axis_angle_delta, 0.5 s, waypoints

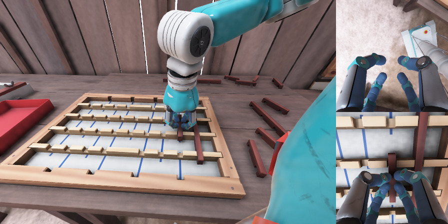R 306 -263 40, 7 -12 -99, -100 3 -8, 12, tips 0 -11 121, 14 0 123, 0 15 122, -13 0 122. L 387 304 227, -1 0 -100, 41 -91 0, 31, tips 0 22 123, 22 0 123, 0 -22 123, -22 0 123. Base. Head -43 38. Camera 138 -58 279, 58 -54 -61, -68 -73 0

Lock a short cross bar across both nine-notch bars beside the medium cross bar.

right position: 0.1 -0.1 -1.0; rotation: 0.64 0.77 0.00 0.3; gripper: 0.0; thumb: 0.0 2.0 -1.4; index: -3.4 0.0 -2.7; middle: 0.0 -3.2 -2.5; ring: 3.2 0.0 -2.6
left position: 0.2 -0.1 -0.1; rotation: 0.23 0.18 -0.96 0.6; gripper: 3.1; thumb: 0.0 0.1 -0.1; index: 0.0 0.0 0.0; middle: 0.0 0.0 0.0; ring: 0.0 0.0 0.0
base: 0.0 0.0 0.1
